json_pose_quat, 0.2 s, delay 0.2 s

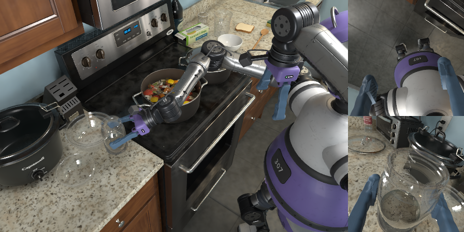R 744 -118 206, 93 11 -35, 11 -99 -1, 82. L 307 38 446, 0 0 -100, 0 -100 0, 100. Camera 614 541 922, -8 -71 -70, -99 13 -1
{"right": {"position": [0.744, -0.118, 0.206], "rotation": [0.035, -0.820, -0.045, -0.569], "gripper": 0.082}, "left": {"position": [0.307, 0.038, 0.446], "rotation": [0.000, 1.000, 0.001, 0.000], "gripper": 0.100}}

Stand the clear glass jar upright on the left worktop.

{"right": {"position": [0.785, -0.044, 0.178], "rotation": [0.072, -0.813, -0.103, -0.569], "gripper": 0.060}, "left": {"position": [0.306, 0.038, 0.447]}}
